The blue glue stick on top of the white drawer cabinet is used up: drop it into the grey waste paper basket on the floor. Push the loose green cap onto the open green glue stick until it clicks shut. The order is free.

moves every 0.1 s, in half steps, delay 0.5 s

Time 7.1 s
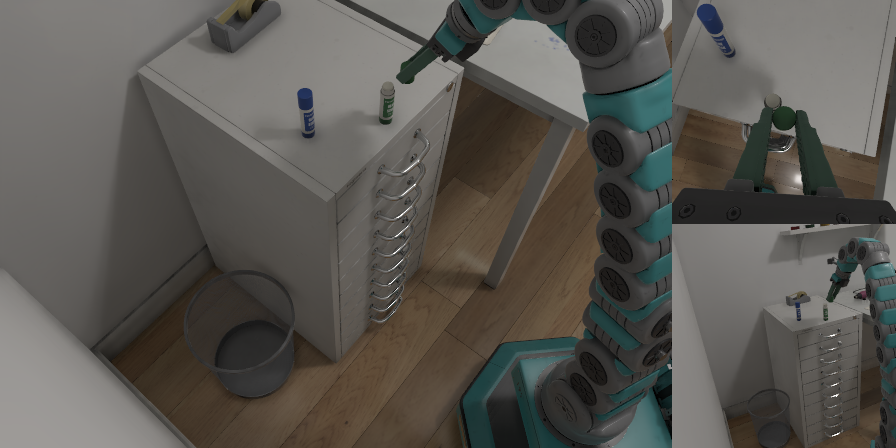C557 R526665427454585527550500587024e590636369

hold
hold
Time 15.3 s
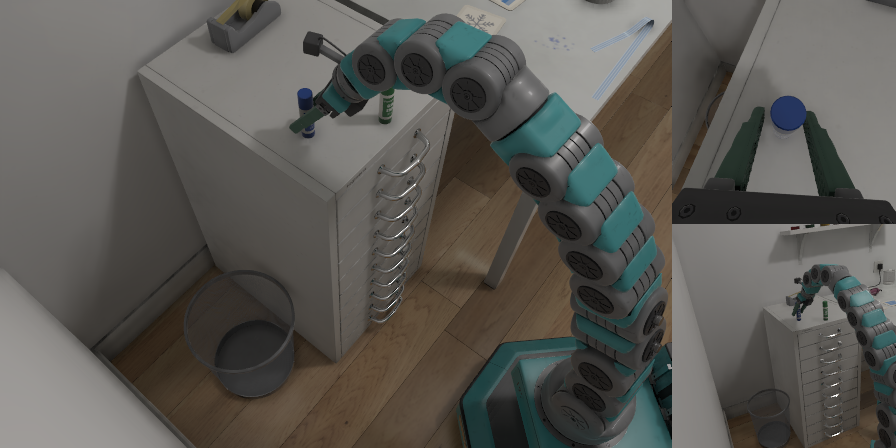C557 R482684422445579527545500589042e567644367

R502498499500500500493
hold
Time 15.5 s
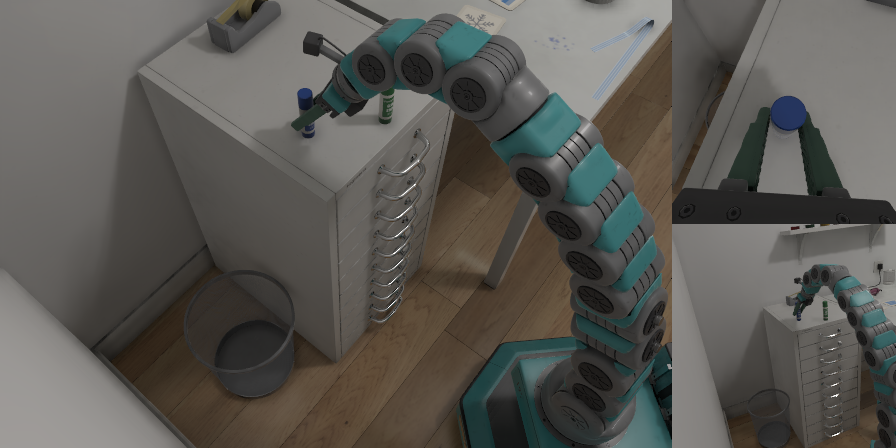C557 R482684422445579527545500589024e567644367

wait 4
R503478497502496499500
R503456491504492499500
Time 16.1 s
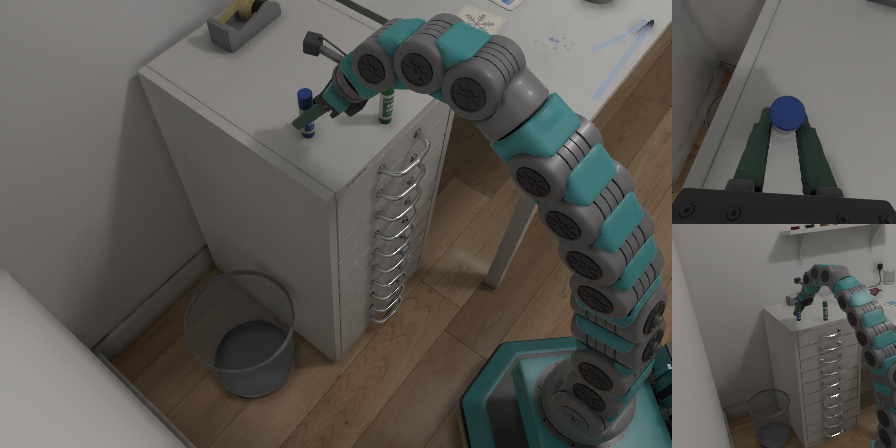C557 R482684422445579527545500589023e567644367

R499444469506488498500
R491444442506484498500
R482464418506482498500
R475494403507482496500
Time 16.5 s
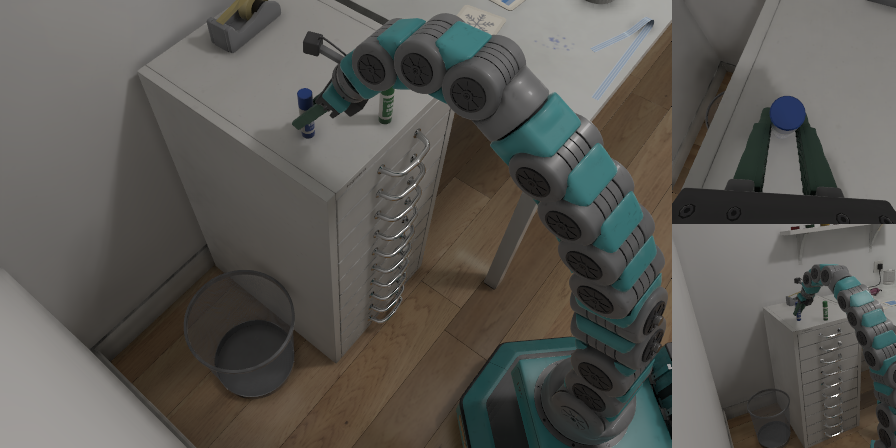C557 R482682421445579527544500590023e567644367

R470514398508482498500
R466528402506482498500
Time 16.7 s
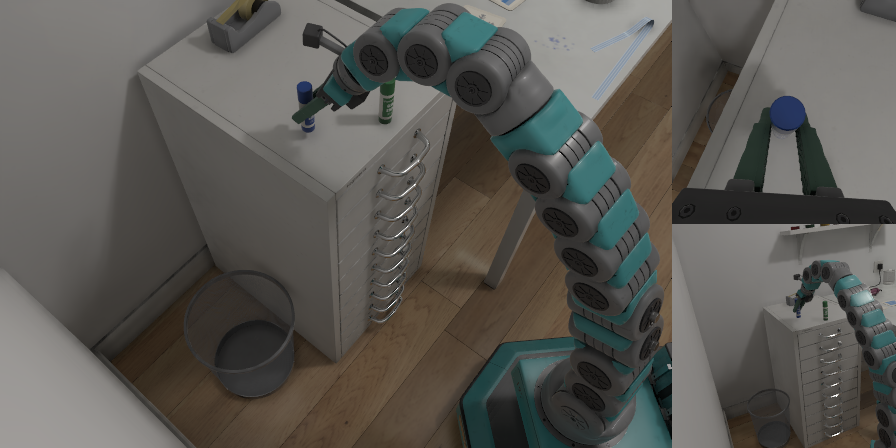C557 R483678420445579527541498591023e567644368

R463546411507482496500
R462560422507482496500
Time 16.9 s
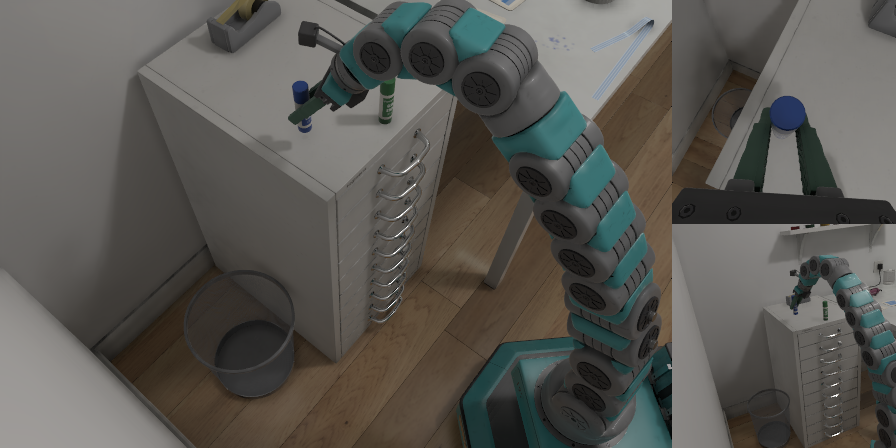C557 R480672410443579524534495594023e566642363

R463572434506482498500
R465580446503486497500
